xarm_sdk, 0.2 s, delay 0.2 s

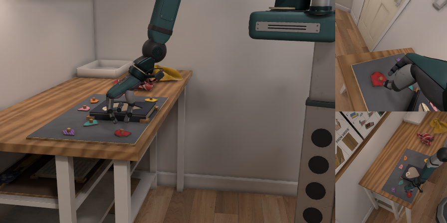R 468 401 855, 0 0 -100, 73 68 0, 9, tips 15 30 125, 15 63 125, 6 43 74. Camera -166 1413 1207, 41 -87 -26, -90 -43 1
arm.set_servo_cartesian([468.3, 400.6, 855.4, -179.8, 0.1, 133.0])
arm.set_gripper_position(76)
arm.move_thumb(15.1, 29.8, 124.5)
arm.move_index(15.2, 63.4, 125.1)
arm.move_middle(6.4, 43.4, 74.0)

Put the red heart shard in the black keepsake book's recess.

arm.set_servo_cartesian([465.1, 404.4, 854.3, -179.8, 0.1, 133.5])
arm.set_gripper_position(79)
arm.move_thumb(15.1, 30.6, 124.5)
arm.move_index(14.9, 63.9, 125.1)
arm.move_middle(6.3, 43.3, 73.6)
